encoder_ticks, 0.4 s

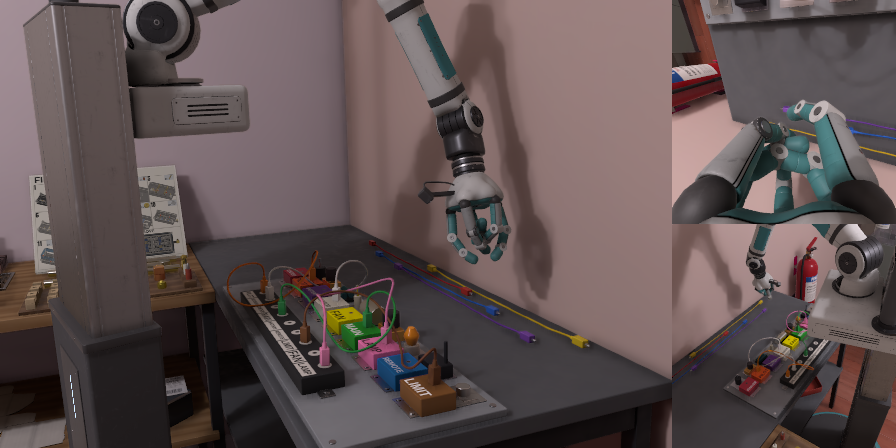R joints 28 57 97 -47 30 -8, 502 -339 159, -11 -35 -93, 91 33 -24, 20, tips 0 10 132, 19 -6 147, -14 -19 85, -12 16 147, 15 8 111. Torso joints 937. Base. Camera -326 -1103 445, 54 82 -19, 83 -56 -4
2367,2702,3147,1517,2390,1954,20,0,10,132,19,-6,147,-14,-19,85,-12,16,147,15,8,111,937,0,0,2048

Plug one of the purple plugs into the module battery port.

2297,2874,2957,1408,2477,1917,24,0,18,123,19,-6,147,-13,-17,93,-12,17,146,19,6,103,937,0,0,2048
